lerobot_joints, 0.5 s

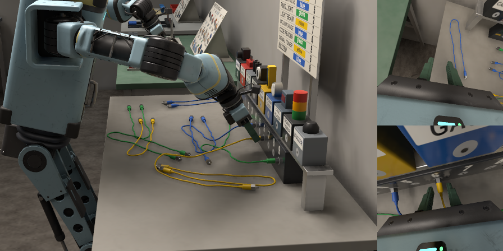R joints 101 41 -111 97 -131 53 74, 587 -226 54, 55 1 -84, 2 -100 0, 33. L joints 114 102 -101 141 -116 65 45, 366 416 195, 56 1 -83, 2 -100 0, 33. Torso joints 487. Base. Camera 247 -1784 649, 8 94 -33, 100 -9 0
{"right_j1.pos": 101.3, "right_j2.pos": 41.1, "right_j3.pos": -111.2, "right_j4.pos": 97.0, "right_j5.pos": -130.7, "right_j6.pos": 53.0, "right_j7.pos": 74.4, "right_grip.pos": 30, "left_j1.pos": 113.9, "left_j2.pos": 102.0, "left_j3.pos": -100.8, "left_j4.pos": 140.7, "left_j5.pos": -116.2, "left_j6.pos": 64.6, "left_j7.pos": 45.3, "left_grip.pos": 30, "t1.pos": 487.1, "forward.pos": 0.0, "left.pos": 0.0, "turn_left.pos": 0.0}

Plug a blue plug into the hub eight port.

{"right_j1.pos": 106.6, "right_j2.pos": 47.8, "right_j3.pos": -111.2, "right_j4.pos": 113.9, "right_j5.pos": -131.2, "right_j6.pos": 59.5, "right_j7.pos": 76.0, "right_grip.pos": 30, "left_j1.pos": 114.1, "left_j2.pos": 102.1, "left_j3.pos": -100.6, "left_j4.pos": 140.7, "left_j5.pos": -116.0, "left_j6.pos": 64.7, "left_j7.pos": 45.2, "left_grip.pos": 30, "t1.pos": 486.4, "forward.pos": 0.1, "left.pos": 0.0, "turn_left.pos": 0.0}
